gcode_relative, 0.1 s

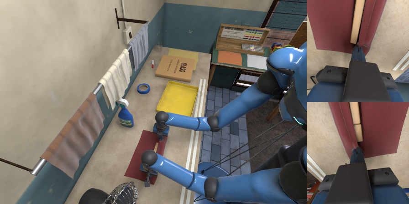R 548 -79 883, 0 0 -100, 100 -3 0, 2. L 554 161 882, 0 0 -100, -100 3 0, 2. Base. Camera 449 448 1845, 18 -64 -75, -97 -26 -1

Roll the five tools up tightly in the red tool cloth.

T1 G91 G1 X0.7 Y0.1 Z1.6 A0.0 B0.0 C0.0 S1.4
T2 G91 G1 X1.2 Y0.4 Z2.2 A-0.2 B0.2 C0.0 S3.4
